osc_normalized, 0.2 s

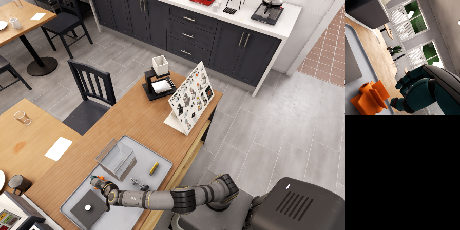R 615 276 981, 45 -26 -86, 89 19 41, 18, tips 13 24 105, 20 54 106, 6 54 105. Base. Camera 151 324 1991, 30 -49 -82, -85 -53 2

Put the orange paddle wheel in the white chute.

[0.012, -0.006, -0.055, 0.000, 0.000, 0.000, 0.57, 0.000, 0.000, 0.000, 0.000, 0.000, 0.000, 0.000, 0.000, 0.000, 0.000, 0.000, 0.000]
